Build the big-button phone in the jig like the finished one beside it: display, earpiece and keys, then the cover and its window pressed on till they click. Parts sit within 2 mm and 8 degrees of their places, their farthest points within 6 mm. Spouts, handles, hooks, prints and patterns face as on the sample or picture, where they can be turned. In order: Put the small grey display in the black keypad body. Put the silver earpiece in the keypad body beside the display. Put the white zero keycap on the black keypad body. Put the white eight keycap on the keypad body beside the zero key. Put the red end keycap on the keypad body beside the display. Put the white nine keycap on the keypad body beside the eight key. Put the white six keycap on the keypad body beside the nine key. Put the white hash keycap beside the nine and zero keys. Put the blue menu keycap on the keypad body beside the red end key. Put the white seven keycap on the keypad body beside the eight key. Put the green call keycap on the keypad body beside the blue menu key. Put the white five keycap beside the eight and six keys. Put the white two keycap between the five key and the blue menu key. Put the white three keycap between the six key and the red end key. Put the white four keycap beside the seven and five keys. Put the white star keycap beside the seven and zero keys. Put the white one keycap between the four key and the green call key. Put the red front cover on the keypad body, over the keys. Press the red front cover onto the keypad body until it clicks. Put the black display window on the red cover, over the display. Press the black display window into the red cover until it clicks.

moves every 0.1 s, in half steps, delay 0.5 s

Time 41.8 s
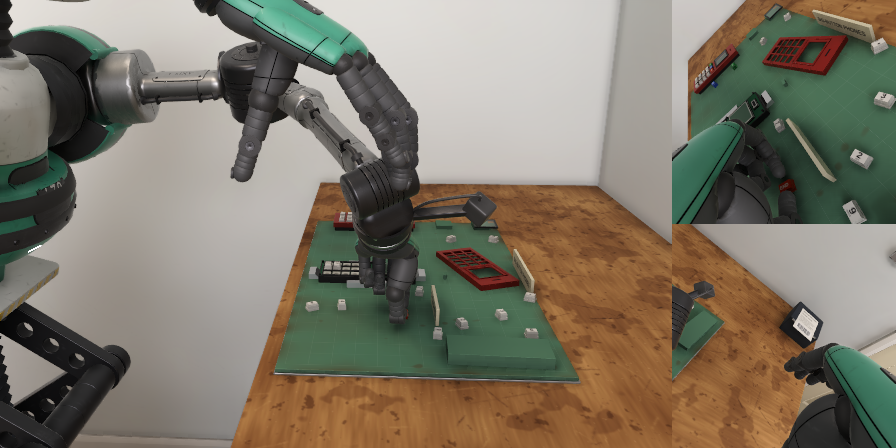C518 R499525371501600500600499494096t515488623i521606624m504606625r487607622l472604602e404487325 L522588436500600498482498402002t518465606i519441608m506457574r490460566l479461559e475521482

Lt500499498i500502498m500500497r500500497l501499498
hold
L500492500t500497499i500503499m500500497r500500497l501500497
L499482502500502500500m500500497r500500497l500500498
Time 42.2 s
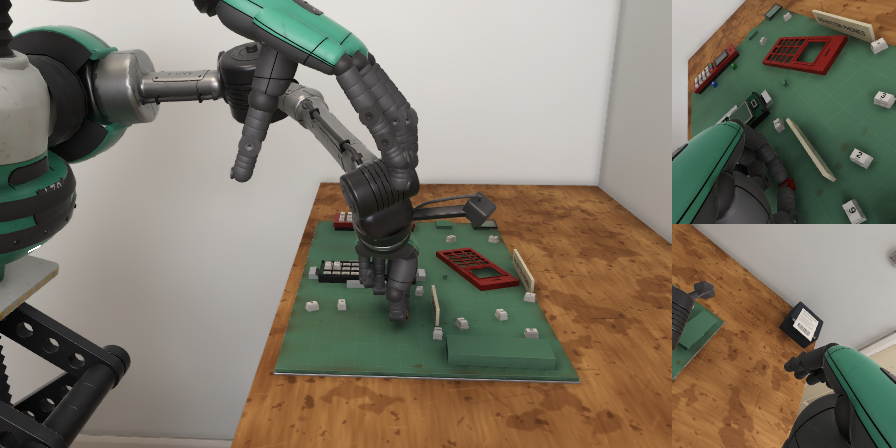C518 R499525372501600500600499494096t515488623i521606624m504606625r487607622l472604602e404487325 L522588436500600498482498402000t518464607i518444609m507457574r490460566l479461559e475521482

L497472505502508501500m500500497l500500498
L495468511503516499500t501496499i501504498m500500497r500499497l500499498
L493470522503526499500m500500497
L491476530503538499500
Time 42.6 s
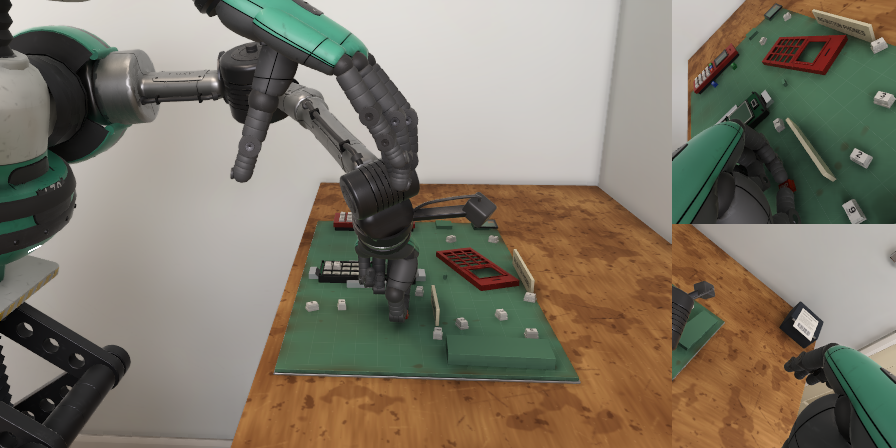C518 R499526372501600500600499494096t515488623i521606624m504606625r487607622l472604602e404487325 L522587436500600498482498402000t518465606i519445608m507456571r490460563l479461557e475521482

L489486536506550499500
L486496541507558497500e495466577
L485500547505564496500e488464587
L483498550505568496500e481466599
